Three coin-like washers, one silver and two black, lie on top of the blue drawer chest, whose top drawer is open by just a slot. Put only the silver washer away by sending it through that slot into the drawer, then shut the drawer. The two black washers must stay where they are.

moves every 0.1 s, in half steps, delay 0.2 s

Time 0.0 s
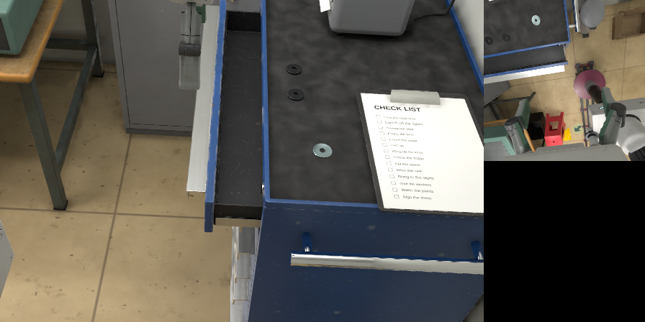C548 R495618407500600500499500400126e396521334

hold
R503504503500496500500
R507508504501490501497
R519518509501480501500
R531530513503468503495
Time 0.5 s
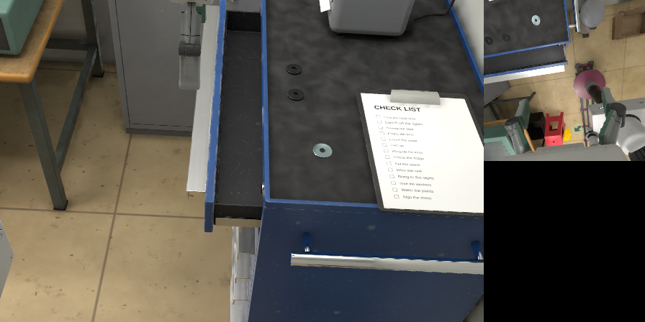C548 R495618407500600500499500400126e396521334

R540540519503458503500
R546544521503452503500
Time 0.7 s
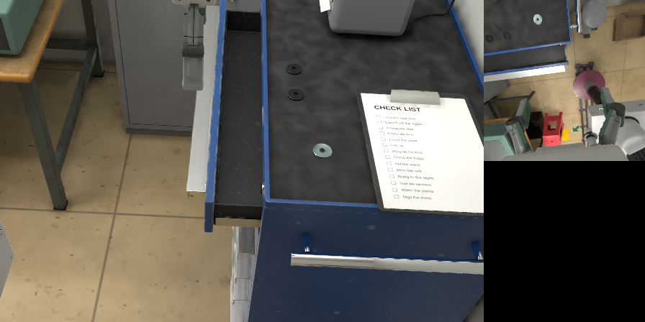C548 R495619407500600500503500400123e397521335

R547546523504450504500
R549546524504448504496
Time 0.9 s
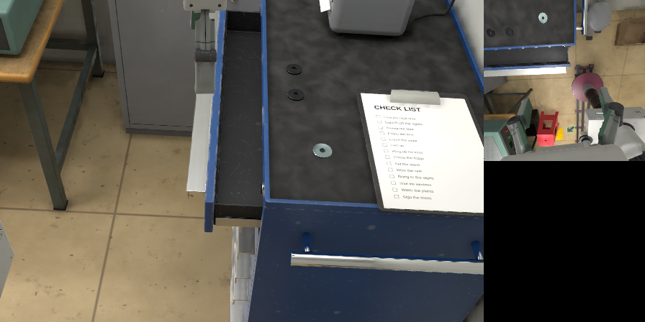C548 R498621409499600501513501401121e401521337

R549548524504448504500
R550548523504448504500
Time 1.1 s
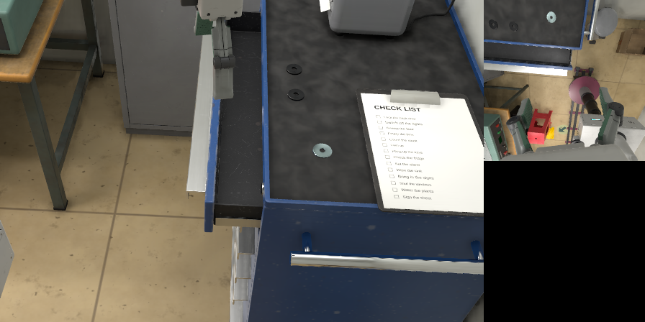C548 R503626411497600502529503404119e408523342

R550548523503448503500
R550548523504448504496
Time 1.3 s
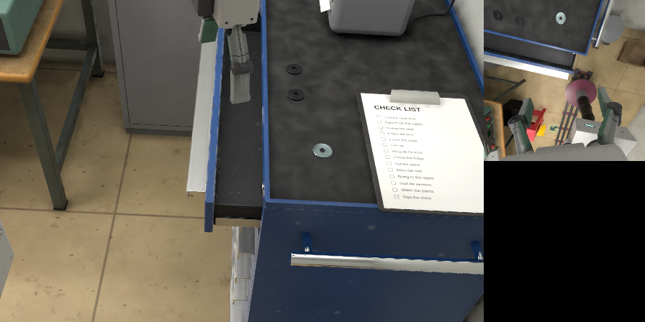C548 R506629412496600503539504408117e410523344

R550548523504448504500
R549548524504448504500
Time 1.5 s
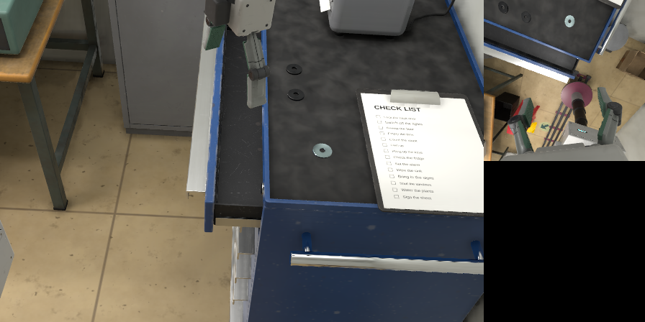C548 R510632414494600503552505415117e415524347

R549548524506448503500
R549548524504448501496
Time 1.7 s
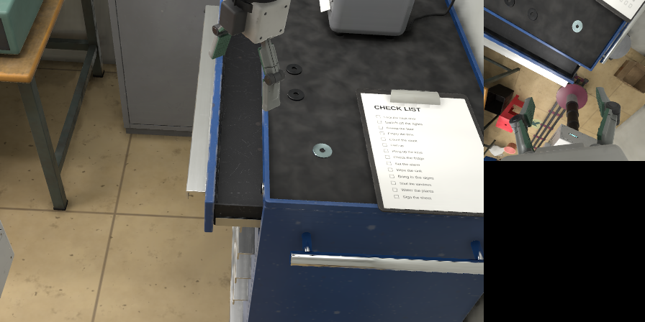C548 R514637416492600503566507425113e423527351

R549548521503448503500
R547546520503448503500
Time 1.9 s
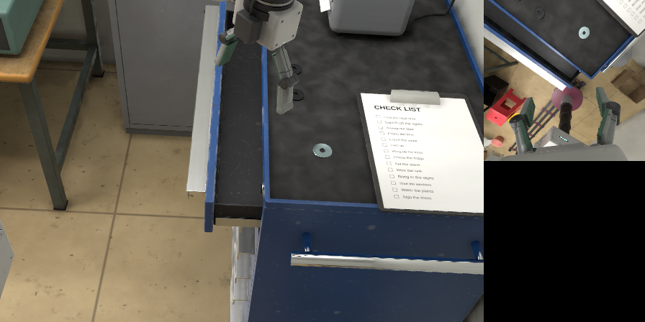C548 R517640418491600503573509433113e426528353

R544544520504448504500
R540540519504448504497
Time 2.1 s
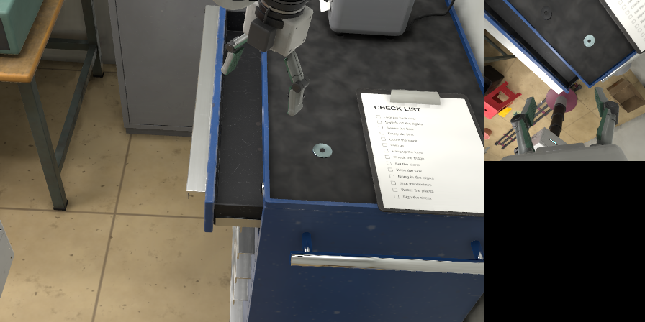C548 R521643419490599503582510444109e430530356

R536536515504448504500
R531534513504448504500
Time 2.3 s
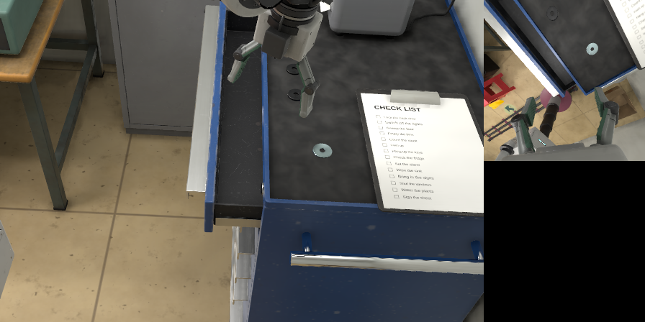C548 R525648421488599502590512459107e437534360

R533536512504450504500
R537542513503454503500
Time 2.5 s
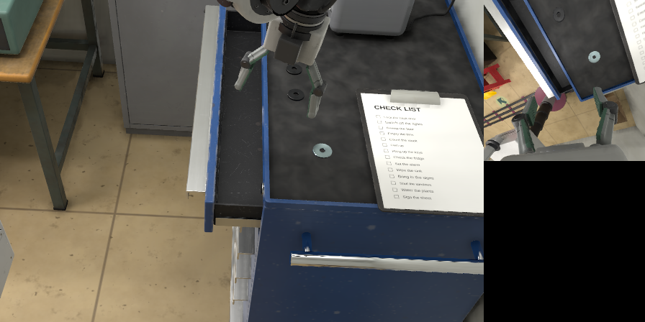C548 R528651423487599502595513472106e441536362

R549558516503464503500
R563580518501478501497
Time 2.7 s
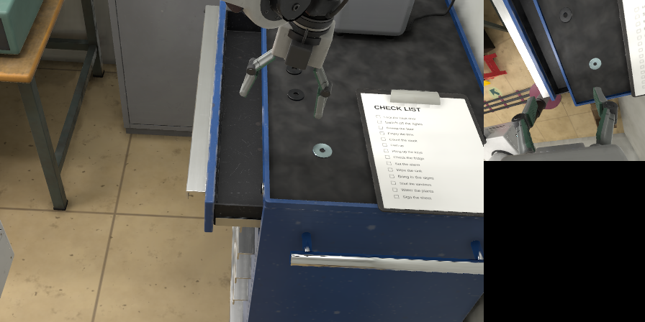C548 R531653423486599501598514486106e444539363

R564586517501490501497
R557580513
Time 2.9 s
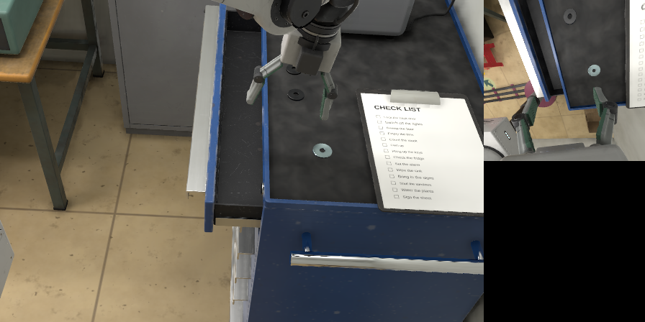C548 R534658425485599500599515496106e449543366

R537556508
R520534502500500497500
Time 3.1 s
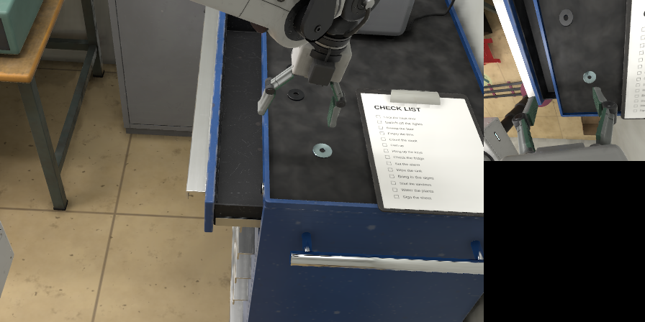C548 R540665426484599500599516498103e455548369

R508518500
hold
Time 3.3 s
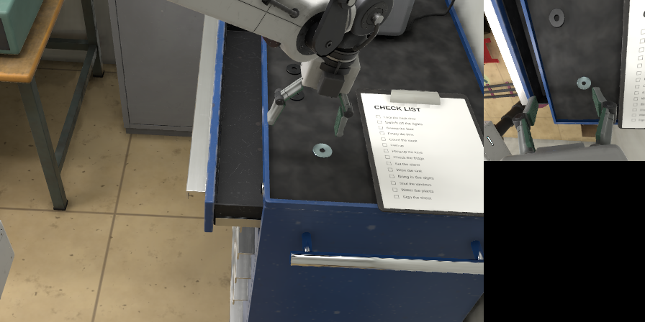C548 R542668426484599500599516498103e457550370

hold
hold
